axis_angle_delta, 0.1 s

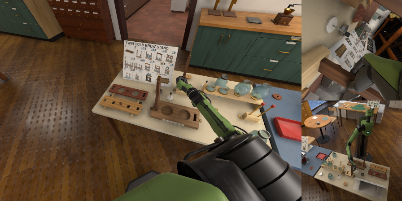R 589 -508 124, 74 -67 -9, 67 74 0, 11, tips 16 36 126, 21 62 127, 4 62 126, -10 40 66. Base. Head -25 52. Camera 118 -32 685, 56 -26 -79, -42 -91 0

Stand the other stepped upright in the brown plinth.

position: 0.0 0.1 1.5; gripper: 0.0; thumb: -0.1 1.9 -0.6; index: 0.0 -0.8 -0.2; middle: 0.1 -1.1 -0.5; ring: 0.0 0.0 0.0
base: 0.0 0.0 0.0
